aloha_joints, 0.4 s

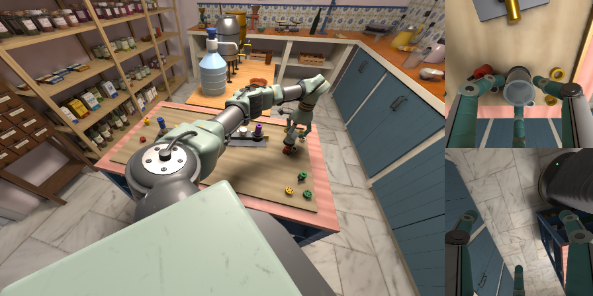R joints 110 70 -86 113 -127 137 84, 396 -382 267, 0 0 -100, 0 100 0, 142, tips 0 -82 147, 71 41 147, -71 41 147. L joints 78 37 -71 53 -142 113 53, 627 373 71, 0 0 -100, 25 97 1, 55, tips 0 35 147, 31 -18 147, -31 -18 147. Torso joints 357. Base. Head 61 48. Camera 65 69 570, 32 59 -74, 87 -48 0
[1.356, 0.640, -1.246, 0.920, -2.479, 1.973, 0.919, 0.39, 0.000, 0.035, 0.147, 0.031, -0.018, 0.147, -0.031, -0.018, 0.147, 1.912, 1.215, -1.508, 1.964, -2.209, 2.390, 1.462, 1.00, 0.000, -0.082, 0.147, 0.071, 0.041, 0.147, -0.071, 0.041, 0.147, 0.357, 0.000, 0.000, 0.000, 1.065, 0.836]

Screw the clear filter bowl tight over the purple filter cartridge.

[1.352, 0.637, -1.244, 0.917, -2.479, 1.967, 0.920, 0.22, 0.000, 0.021, 0.143, 0.014, -0.009, 0.141, -0.015, -0.008, 0.142, 1.912, 1.215, -1.508, 1.964, -2.209, 2.389, 1.462, 1.00, 0.000, -0.082, 0.147, 0.071, 0.041, 0.147, -0.071, 0.041, 0.147, 0.357, 0.000, 0.000, 0.000, 1.064, 0.836]
